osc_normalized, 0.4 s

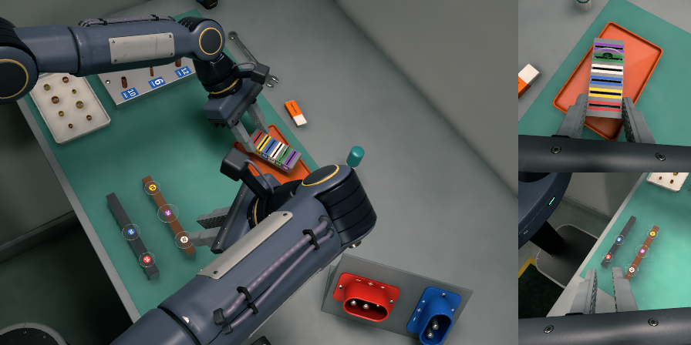R 523 -95 221, -42 49 -76, 81 59 -7, 18. L 745 86 46, 27 -52 -81, -89 -45 0, 39. Camera 372 -340 880, 35 37 -86, 83 -54 10

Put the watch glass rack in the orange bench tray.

[0.000, 0.000, 0.000, 0.000, 0.000, 0.000, 0.68, -0.003, -0.008, -0.084, -0.017, -0.002, 0.000, 1.00]
